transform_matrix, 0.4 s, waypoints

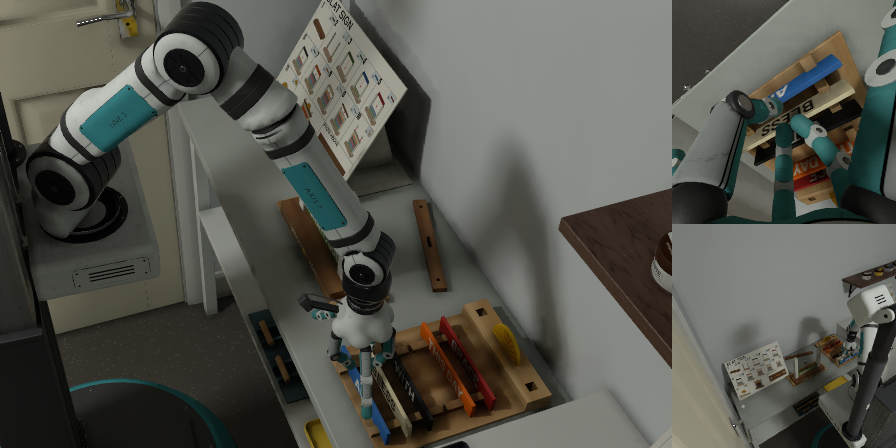R 460 -286 90, 0 1 -100, 100 6 0, 14, tips 0 -15 146, 111 -36 131, 9 12 146, -9 12 146, -112 -36 129. Base. Camera 55 -1212 1360, 26 68 -69, 95 -32 4
matrix: -0.064 0.998 0.002 0.460 0.998 0.064 0.006 -0.286 0.006 0.003 -1.000 0.090; gripper: 0.014; thumb: 0.000 -0.015 0.146; index: 0.111 -0.036 0.131; middle: 0.009 0.012 0.146; ring: -0.009 0.012 0.146; little: -0.112 -0.036 0.129
base: 0.000 0.000 0.000

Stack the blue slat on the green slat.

matrix: -0.060 0.998 0.000 0.465 0.998 0.060 -0.002 -0.310 -0.002 -0.001 -1.000 0.068; gripper: 0.015; index: 0.114 -0.037 0.128
